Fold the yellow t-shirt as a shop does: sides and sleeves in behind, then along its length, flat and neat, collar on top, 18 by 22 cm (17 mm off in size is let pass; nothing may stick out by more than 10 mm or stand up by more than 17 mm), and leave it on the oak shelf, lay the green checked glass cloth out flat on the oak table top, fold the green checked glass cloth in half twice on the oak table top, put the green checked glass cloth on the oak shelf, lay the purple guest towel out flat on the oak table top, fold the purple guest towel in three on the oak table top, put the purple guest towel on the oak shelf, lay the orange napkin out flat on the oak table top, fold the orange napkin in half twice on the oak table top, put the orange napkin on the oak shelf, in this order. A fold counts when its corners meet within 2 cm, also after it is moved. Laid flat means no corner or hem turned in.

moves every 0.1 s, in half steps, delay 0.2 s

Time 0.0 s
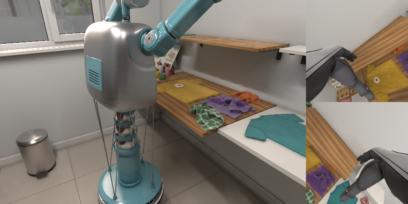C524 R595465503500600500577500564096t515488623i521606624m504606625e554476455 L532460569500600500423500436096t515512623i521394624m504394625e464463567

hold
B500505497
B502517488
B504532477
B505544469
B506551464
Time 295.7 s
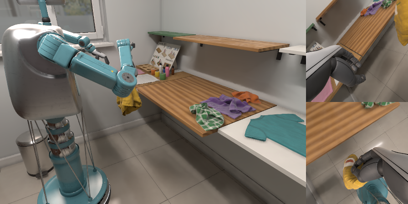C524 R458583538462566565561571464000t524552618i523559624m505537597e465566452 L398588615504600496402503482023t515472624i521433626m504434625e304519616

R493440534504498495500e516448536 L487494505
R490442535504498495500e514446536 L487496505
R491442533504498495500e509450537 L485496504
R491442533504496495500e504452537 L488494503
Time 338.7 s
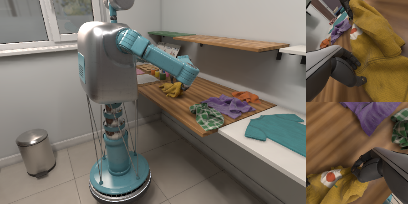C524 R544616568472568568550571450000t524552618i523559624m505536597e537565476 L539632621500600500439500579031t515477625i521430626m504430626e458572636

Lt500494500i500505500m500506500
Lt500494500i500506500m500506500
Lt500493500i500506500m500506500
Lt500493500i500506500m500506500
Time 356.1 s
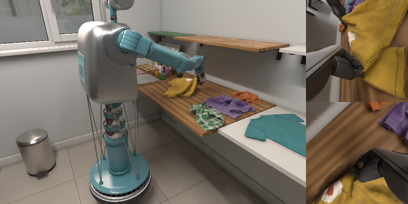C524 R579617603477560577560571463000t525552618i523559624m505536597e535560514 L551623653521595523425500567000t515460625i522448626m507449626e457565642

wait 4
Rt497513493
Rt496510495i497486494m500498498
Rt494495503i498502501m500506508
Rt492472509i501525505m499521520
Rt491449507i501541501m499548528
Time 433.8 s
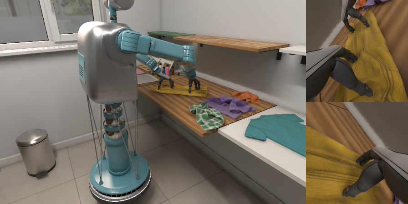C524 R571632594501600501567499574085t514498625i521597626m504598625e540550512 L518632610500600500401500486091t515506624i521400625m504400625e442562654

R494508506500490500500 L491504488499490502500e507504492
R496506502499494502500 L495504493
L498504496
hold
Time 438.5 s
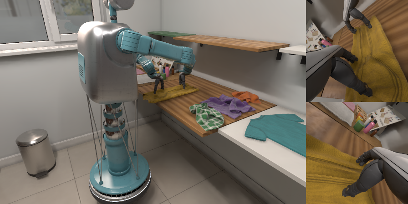C524 R552624604500600500488500599087t515496625i521598625m504598626e538552517 L505622579501600500445501416089t515506625i521403627m504400625e465572625

R500498500
hold
hold
R503500499500502500500t500502500i500497500m500498500 L504498505500502500500t500499500i500495499m500503500
R506498497500506500500t500507500i500491500m500492500 L507496511500506500500t500494500i500501499m500508500
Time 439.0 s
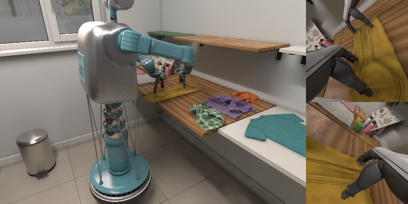C524 R552623604500600500488500599092t515493625i521600625m504600625e538550516 L505621580501600500445500416090t515506625i521403627m504400625e467569626

R514494492500512500500t500511500i500488500m500488500 L513494526500512500500t500490500i500505499m500512500
R519492488500516500500t500510500i500489500m500488500 L519490539500518500500t500490499i500508499m500512500
R523488483500520500500t500510500i500488500m500488500 L527488550500524500500t500491499i500508499m500512500
R527486481500522500500t500510500i500488500m500488500e514472483 L530486556500528500500t500490500i500510500m500512500
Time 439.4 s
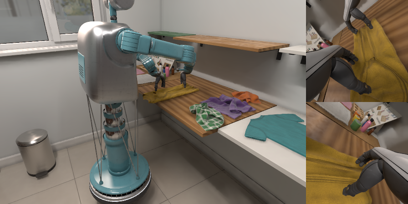C524 R554622603500600500494500600073t515502625i521590625m504591625e539549515 L507620583500600500440500420075t515499625i521406626m504409625e466567630

R527488481500524500500t500509500i500488500m500488500 L532484557500530500500t500488500i500511500m500512500
R529486482500526500500t500509500i500488500m500488500 L532484557500530500500t500489500i500511500m500512500e474454554
R527486481500524500500t500509500i500495500m500495500 L532486557500530500500t500490500i500511500m500505500
R530486480500524500500t500510500i500495500m500494500 L531486559500528500500t500491500i500511500m500505500
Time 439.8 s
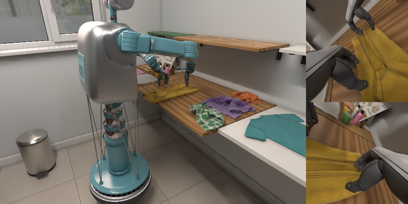C524 R559619599500600500511500599047t515513625i521575626m504576626e542544511 L514617595500600500425500434049t515486625i521419626m504424625e462559641

R527490481500524500500t500502499i500497499m500498499 L532486557500526500500t501497499i500503499
R527490485500524500500t501513497i500488497m500492498 L535488552500526500500t501485497i500510498m500509498
R523496492499522502500t500504500i500499500m500499500 L542496544500524500500t500498500i500503500m500502500
R519500499500518500500t501510498i500496499m500498499 L550504538498520499500t500493499i500506499m500502499e498482508
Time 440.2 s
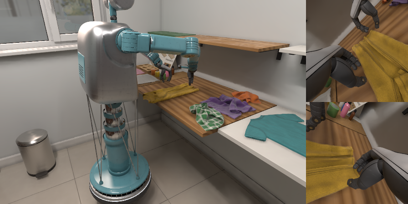C524 R565616595501600500529499596032t515521624i521568625m504569625e544539508 L521614607500600500413500451032t515477624i521429625m504431625e455551651

R516506504500516500500t500497501i500505502m500502501 L556510532498516499500t501484495i500512497m500505498e510486499
R517510507500514500500t500497501 L559512526501514498500t500503501i500498501m500498501
R514512508500514500500i500504501 L560514525501514498500
R513512510500514500500e493502521 L560514525500514500500
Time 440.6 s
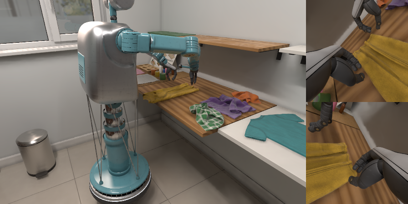C524 R569617595500600500541500591024t516528624i521566625m504567625e544538509 L532615615500600500407500465010t516463621i521440623m504436623e454547653

R513512510500514500500 L560516525500514500500
R515510511500516500500 L561516526501514498500
R515512511500516500500 L560516525499512497500
R513512510500514500500 L560514525498512499500
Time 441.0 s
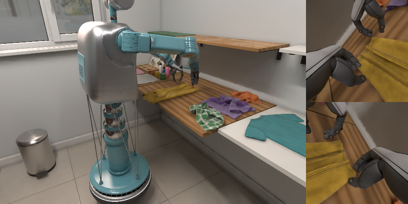C524 R572619597500600500551500586028t515525625i521568625m504568625e542540513 L545618620499600500403500475027t515474624i521432626m504432626e459548649

R512510507500512500500 L553514523500512500500
R512508507501510498500 L546512519501510498500
R508506507501508498500 L532508513501508498500e522500473
R502504504 L518504508
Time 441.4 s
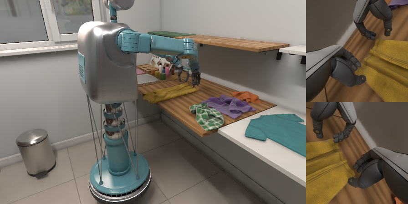C524 R575622599500600500559500580028t515525625i521568625m504568625e540542516 L557622625500600500401500483027t515474624i521432626m504432626e466549642

R502502501498502499500
hold
hold
hold
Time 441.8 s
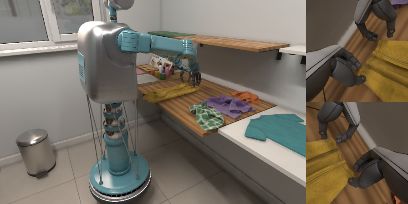C524 R576622600500600500562500579028t515525625i521568625m504568625e539543518 L560622627500600500401500486027t515474624i521432626m504432626e469549638

R500502500 L500504500
R500506500 L500506500
R498512499 L498512499
R498518499 L498520499
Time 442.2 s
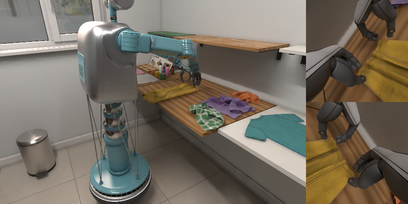C524 R576623600500600500562500579028t515525625i521568625m504568625e539543519 L560623627500600500401500486027t515474624i521432626m504432626e469549638

R497524501 L498524499
R497526501 L500526500
R499524502 L500524500
R499520502 L498520499
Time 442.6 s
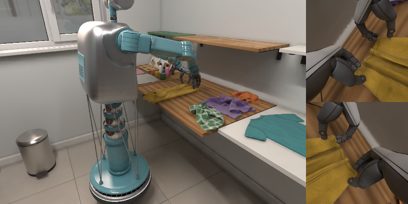C524 R576627600500600500562500579028t515525625i521568625m504568625e538546519 L560627627500600500401500486027t515474624i521432626m504432626e469552637

R500516500 L500514500
R500512500 L500514500
R500512500 L500512500
R500510500 L500510500
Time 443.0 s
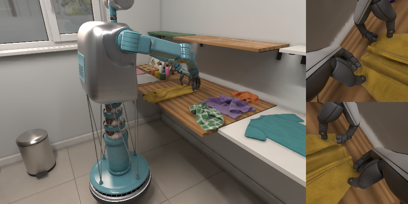C524 R575631600501600500562500579028t515525625i521568625m504568625e537549521 L560631627500600500401500486027t515474624i521432626m504432626e470554635

R500508500 L500508500
Li501500500m500499500
hold
Rt500501499i501500500 Li501499500
hold
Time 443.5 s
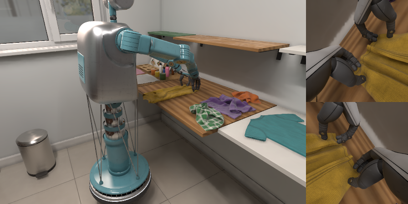C524 R576632600501600500562499579028t515525625i521568625m504568625e536550521 L560632627501600500401501486027t515475624i521433625m504432625e470555634

hold
Rm500501500 Lm500498501
R498506499t500501500i500498500m500498500 Lt500497500i500502500m500501501
R498506496t500503500i500495500m500496500 L496508500t500495500i500505500m500504500
R496506495 L494508499t500495500m500505500
R495506493i500495500m500496500 L491508500t500495500i500505500m500505500
R495506493t500503501i500495500m500496501 L489508499t500495500i500505500m500504500
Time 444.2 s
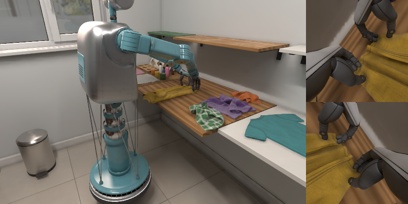C524 R575632600501600500562499579025t515526624i521566625m504566625e536550521 L560632627501600500401501486024t515473625i521434625m504434625e470555634

R495506493i500495500m500496501 L489508499t500495500i500505500m500505500
R495506493t500503500i500495500m500495500 L491508500t500495500i500506500m500505500
R495506493499500502500t500505500i500494500m500494500 L491508500t500495500i500506500m500505500
R495508493t500505500i500494500m500495500 L490508501t500495500i500507500m500505500
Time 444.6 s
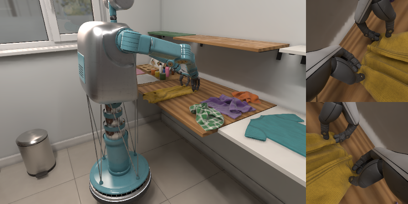C524 R574632599501600500562499579016t515530624i521561626m504561626e537549520 L559632626501600500401501486013t515467625i521439626m504439625e469555636

R497508494i500494500m500495500 L491508500t500494500i500508499m500505500
Rt500505500i500493500m500494500 Lt500494500i499508499m500505500
Rt500506500i500492499m500494500 Lt500493500i499508498m500506500
Rt500506499i500492498m500494499 Li499503499m500506500
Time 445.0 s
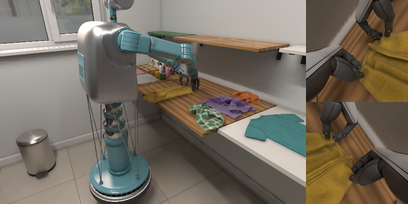C524 R574632598500600501562499579007t515534625i521556626m504556626e538549518 L557632626501600500401501486003t515463625i522444627m504444626e468555637

Rt500506499m500494499 Lt500496499m500507499
Rt501517494i498488495m500493496 Lt501487496i499510497m500505498
Rt503531486i497480490m501489493 Lt503473488i498520492m501509494
Rt505542478i496473485m502485491 Lt505460479i497528486m501513491
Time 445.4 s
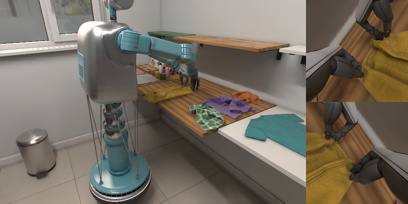C524 R574632598500600501562499579001t515535625i522551626m504552626e538549518 L557631626501600500401501486000t515462626i521446627m504447627e468555637

Ri496472485 Lt506456476i496529484m502514491
Rm502485492 Li495527485
Lm499514492
Lm503512494
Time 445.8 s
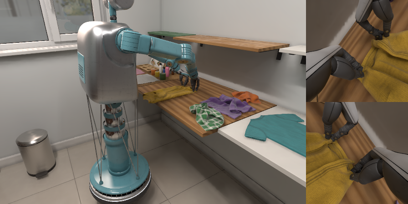C524 R574632598500600500562499579000t515536625i521551626m503551626e538549518 L557632626501600500401501486000t515462626i522449626m506448626e468555637

hold
hold
hold
hold
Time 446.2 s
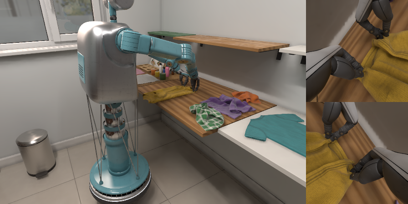C524 R574632598500600500562500579000t515537625i522550626m503547624e538549518 L557632626501600500401501486000t515461626i522450625m507449625e468555637

R499504497 L497506501
R498500496 L497502501
R498492496 L496494500
R497482498m501495497e510480494 L495484497
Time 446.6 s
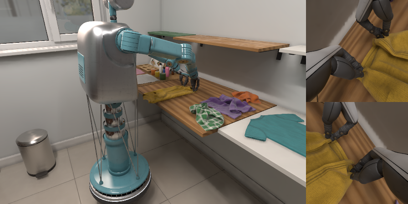C524 R574632597500600500562500579000t514540624i522550626m504542621e538549518 L557632626501600500401501486000t515461626i522451625m508448626e468555637

R495472497e511474493 L495474497e497480517
R495470497e511474488 L495470497
R496470495 L496470500
R495476497 L495476497
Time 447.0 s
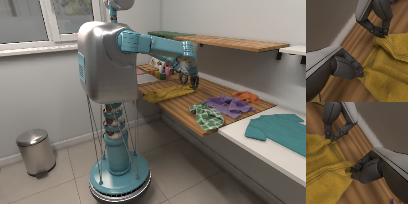C524 R573627597500600500562500579000t514540624i522550626m504542622e540545516 L556628626501600500401501486000t515461626i522451625m508448626e467553640

R498484499 L498482499
R498492499 L498490499
hold
R500498500
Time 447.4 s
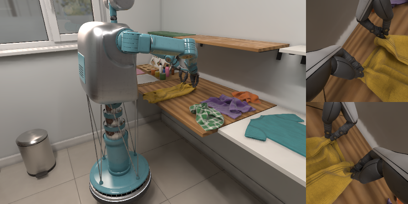C524 R572623596500600500562500579000t514540624i522550626m504542622e541542514 L555623625500600500401500486000t515461626i522451625m508448626e466550643

hold
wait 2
R497498501 L498498499
R494494499501500498500 L495492497
R490484494504500498500 L490484494502500497500
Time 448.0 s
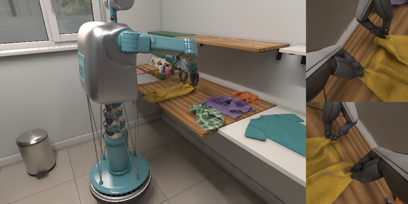C524 R572623596500600500562500579000t514540624i522550626m504542622e542541514 L555623625500600500401500486000t515461626i522451625m508448626e466549643

R485476489504500498500 L483476493501500494500
R480470486505500496500 L478470490499500493500
R476466486507500495500 L475466488499500493500
R473468482507500495500 L472466484502500492500
